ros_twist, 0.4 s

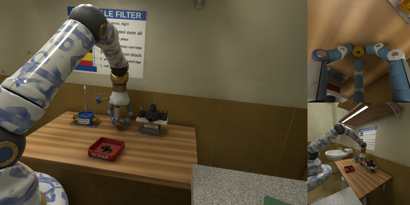R 554 -191 25, -1 -1 -100, 100 -8 -1, 31, tips 0 -23 147, 21 12 146, -21 12 147. Base. Camera -298 -274 414, 95 -7 -32, -5 -100 7

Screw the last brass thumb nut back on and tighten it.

twist: {linear: {x: -0.001, y: -0.001, z: -0.019}, angular: {x: 0.00, y: 0.00, z: 0.08}}
gripper: {position: 0.031}
thumb: {thumb_x: 0.000, thumb_y: 0.000, thumb_z: 0.000}
index: {index_x: 0.000, index_y: 0.000, index_z: 0.000}
middle: {middle_x: 0.000, middle_y: 0.000, middle_z: 0.000}
cmd_vel: {linear: {x: 0.000, y: 0.000}, angular: {z: 0.000}}
